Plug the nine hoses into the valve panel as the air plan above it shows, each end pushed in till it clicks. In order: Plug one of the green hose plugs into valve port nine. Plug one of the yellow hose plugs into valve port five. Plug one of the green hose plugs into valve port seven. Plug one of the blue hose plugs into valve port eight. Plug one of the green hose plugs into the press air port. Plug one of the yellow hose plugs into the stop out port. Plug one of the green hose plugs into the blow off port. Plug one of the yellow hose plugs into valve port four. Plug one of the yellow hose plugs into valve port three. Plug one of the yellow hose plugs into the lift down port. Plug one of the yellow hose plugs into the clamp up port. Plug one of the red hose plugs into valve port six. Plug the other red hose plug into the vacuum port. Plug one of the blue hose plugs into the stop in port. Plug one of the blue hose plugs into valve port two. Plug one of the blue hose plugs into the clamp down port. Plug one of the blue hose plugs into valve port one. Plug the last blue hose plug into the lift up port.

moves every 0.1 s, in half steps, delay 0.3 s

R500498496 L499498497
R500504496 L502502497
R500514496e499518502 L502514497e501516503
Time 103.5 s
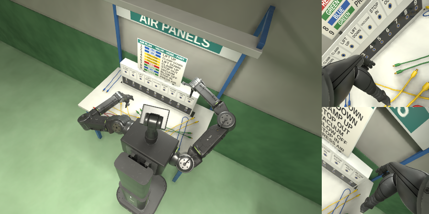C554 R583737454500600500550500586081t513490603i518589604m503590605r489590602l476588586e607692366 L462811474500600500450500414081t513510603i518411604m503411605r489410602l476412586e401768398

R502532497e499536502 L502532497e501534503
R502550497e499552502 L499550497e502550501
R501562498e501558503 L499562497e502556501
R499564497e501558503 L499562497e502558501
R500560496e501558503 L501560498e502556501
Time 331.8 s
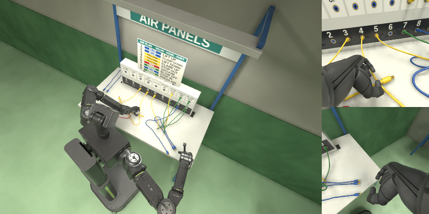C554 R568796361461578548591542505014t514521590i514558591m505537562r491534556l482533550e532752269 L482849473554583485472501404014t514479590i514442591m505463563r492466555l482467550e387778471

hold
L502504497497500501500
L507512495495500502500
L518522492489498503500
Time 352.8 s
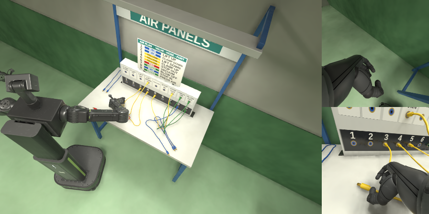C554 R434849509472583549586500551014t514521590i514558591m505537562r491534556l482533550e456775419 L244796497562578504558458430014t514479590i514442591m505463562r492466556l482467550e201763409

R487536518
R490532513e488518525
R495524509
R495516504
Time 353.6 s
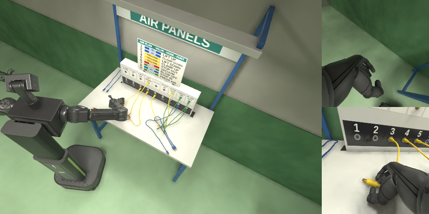C554 R431857514471583547585500552014t514521590i514558591m505537562r491534556l482533550e453780425 L244796498562578504558458430014t514479590i514442591m505463562r492466556l482467550e201763409

Rt500505500i500495500
hold
Ri500495500
Ri500495500
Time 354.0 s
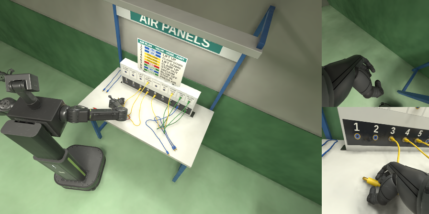C554 R431858514471583547585500552013t514521590i514557591m505537562r491534555l482533550e453781425 L244796497562578504558458430014t514479590i514442591m505463562r492466556l482467550e201763409

Rt500501500i500495500
Rt500499500i500499500
Rt501508497i502491496m500500499r500500499l500500499
Rt502517492i503484490m500500497r500500497l500500498
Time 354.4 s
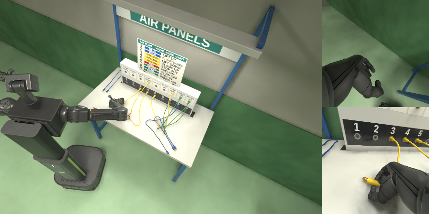C554 R431858514471583547585500552006t514526590i515551592m505537562r491534555l482533550e453781425 L244796498562578504558458430014t514479590i514442591m505463562r492466556l482467550e201763409

Rt503522487i505479485
R501498498t503522487i504480485m500500497l501500498
R501488498m500500497r500500498l501500498
R499476497t504522486i505479484r500500498
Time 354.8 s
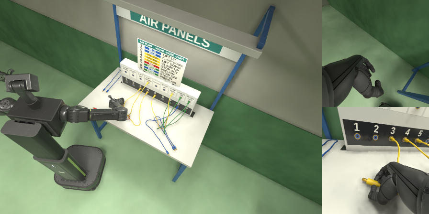C554 R431858514471583547585500552004t514526590i516548591m506537561r491534554l482533549e453781425 L244796498562578504558458430014t514479590i514442591m505463562r492466556l482467550e201763409

R499458497t504523486m500500497r500500498l500500498
R501446498
R501446498m500500498r500500498l500500498
R498456499
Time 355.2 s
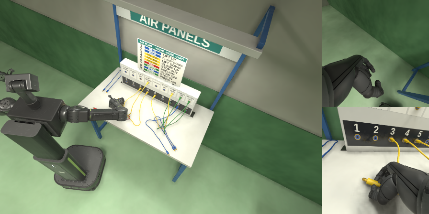C554 R431856514471583547585500552003t514527590i515549592m506537557r492534552l483533546e454780425 L244796498562578504558458430014t514479590i514442591m505463562r492466556l482467550e201763409

R501474498i505478483m500501498r500501498l500501498
hold
hold
hold
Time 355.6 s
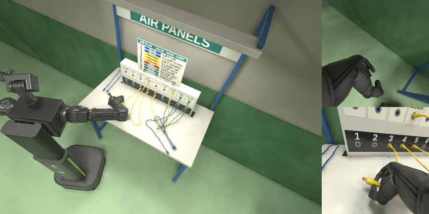C554 R431849514471583547585500552003t515528590i515549592m506537555r492534550l482533545e455776422 L244796497562578504558458430014t514479590i514442591m505463562r492466556l482467550e201763409

Rr500501499l500501500
R498494499499502502500
R497486501497508505500
R497470505493518512500
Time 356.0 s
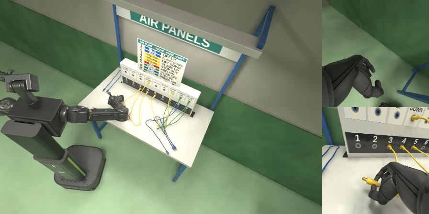C554 R431847514471583547585500552003t515528590i515548592m506538553r492535548l482534543e456776422 L244796498562578504558458430014t514479590i514442591m505463562r492466556l482467550e201763409

R499452511487532523500
R502438513484542532500
R507430516483548539500
R517428519485552542500
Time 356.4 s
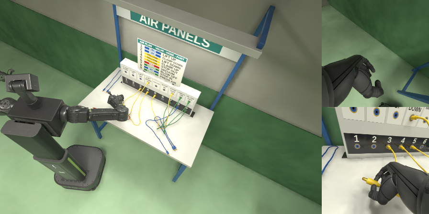C554 R431845514471583547587502550003t515528590i516548592m506538553r492535548l482535543e456775422 L244796498562578504558458430014t514479590i514442591m505463562r492466556l482467550e201763409

R528428523487554543500
R538430526491554545500e499476518
R546432528495554545500
R553430532500554546500
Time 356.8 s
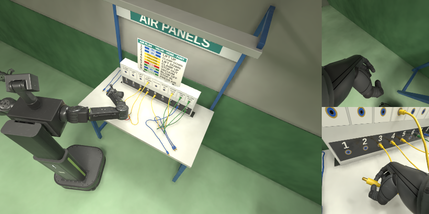C554 R432834517466581548594525523003t515528590i516548592m506538553r492535548l482535543e456772425 L244796498562578504558458430014t514479590i514442591m505463562r492466556l482467550e201763409

R556426536504554546500
R554424539507552545500
R550424542510550540500
R546434544509542533500
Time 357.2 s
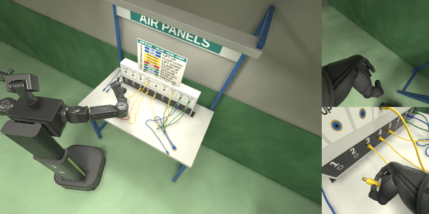C554 R439822522462573557586550492003t514528591i516548592m506538553r492535548l482535543e456768427 L244796498562578504558458430014t514479590i514442591m505463562r492466556l482467550e201763409

R541452550508530523500
R539472554507518513500
R535490556
R529498551
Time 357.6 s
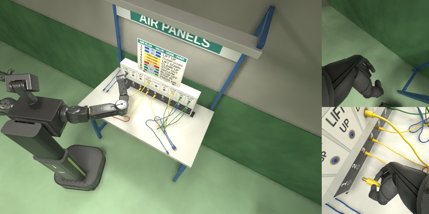C554 R448809530464561570566570472003t514528591i516548592m506538553r492535548l482535543e455767431 L244796497562578504558458430014t514479590i514442591m505463562r492466556l482467550e201763409

R521502540
R513502526
hold
hold
